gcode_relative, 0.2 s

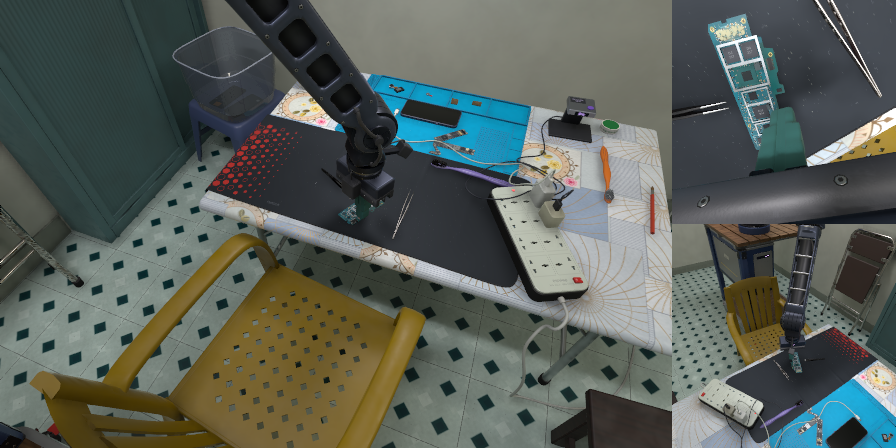R 886 -333 20, 0 1 -100, -46 -89 0, 0. Camera 344 -498 666, 59 24 -77, 37 -93 -1

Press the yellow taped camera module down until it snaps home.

G91 G1 X-0.7 Y-0.4 Z-2.7 A0.0 B0.0 C0.0 S0.4
